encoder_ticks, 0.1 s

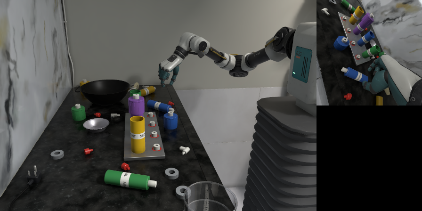R joints 17 58 121 62 -78 -10, 481 -373 136, 15 -16 -98, 82 57 3, 21, tips 15 22 124, 15 71 125, 6 43 75, -10 40 66, -21 39 60. Torso joints 323. Base. Camera 653 802 503, -10 -92 -37, -99 11 0
2241,2710,3419,2754,1160,1931,21,15,22,124,15,71,125,6,43,75,-10,40,66,-21,39,60,323,0,0,2048

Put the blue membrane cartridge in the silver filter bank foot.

2175,2679,3451,2761,1180,1858,21,15,21,124,15,72,125,6,43,75,-10,40,66,-21,39,60,323,0,0,2048
